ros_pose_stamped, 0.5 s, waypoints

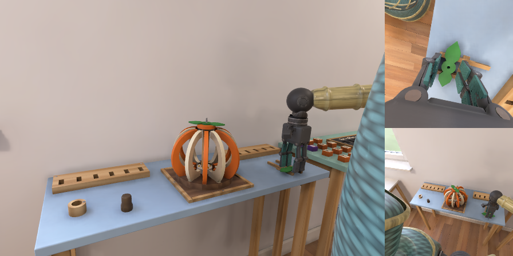R 527 -445 29, -1 0 -100, 99 -16 -1, 44. Camera 106 321 348, 78 -58 -24, -59 -81 3
pose: {position: {x: 0.5271, y: -0.4450, z: 0.0294}, orientation: {x: -0.761, y: -0.649, z: 0.005, w: 0.003}}
gripper: {position: 0.0444}

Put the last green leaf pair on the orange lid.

pose: {position: {x: 0.5277, y: -0.4451, z: 0.0287}, orientation: {x: -0.761, y: -0.649, z: 0.005, w: 0.003}}
gripper: {position: 0.0003}
